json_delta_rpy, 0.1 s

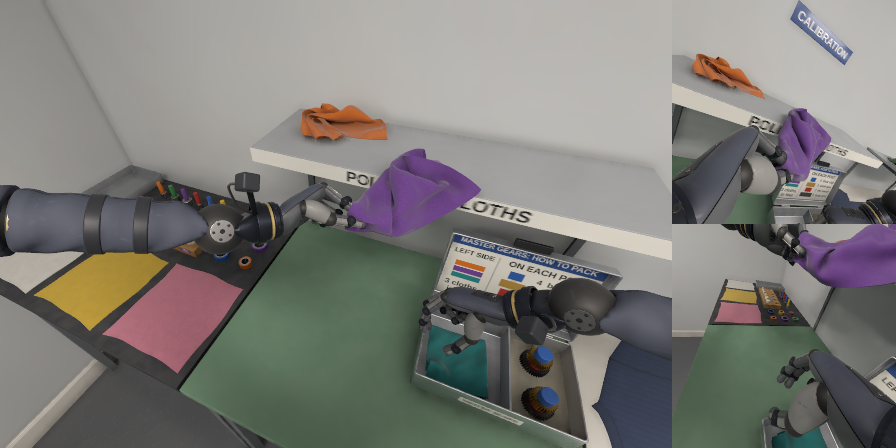R 384 -185 211, -20 36 -91, 82 56 4, 35, tips 15 22 124, 24 72 125, 6 72 125, -10 40 66, -21 39 60. L 504 -39 386, -17 -92 -35, -96 23 -14, 0, tips 14 -41 125, 23 -48 125, 7 -52 127, -10 -43 56, -22 -42 51. Head 0 43. Camera 134 0 722, 73 0 -68, 0 -100 0

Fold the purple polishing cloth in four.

{"right": {"position": {"x": 0.1, "y": 0.3, "z": -1.2}, "rotation": {"roll": 1.5, "pitch": 1.4, "yaw": -0.6}, "grip": 0.37}, "left": {"position": {"x": -2.0, "y": 3.5, "z": 2.9}, "rotation": {"roll": 3.1, "pitch": -1.5, "yaw": 0.0}}}
